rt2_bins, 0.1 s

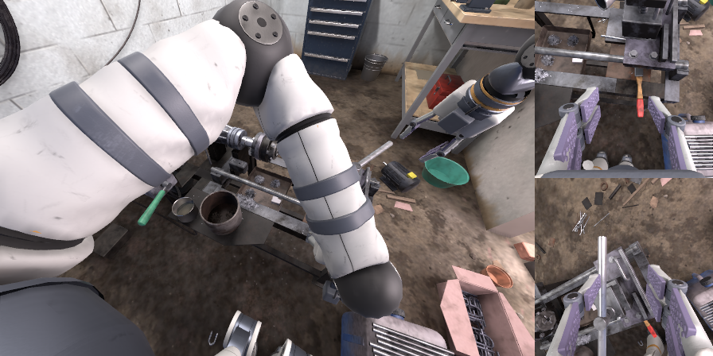R 606 -161 307, 32 11 -94, -45 -86 -25, 60. L 344 -35 177, 55 8 -83, 13 -99 -1, 64. Camera 139 32 598, 56 26 -78, 43 -90 0

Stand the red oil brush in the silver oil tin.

0 128 128 128 128 128 128 127 127 120 111 127 126 128 125
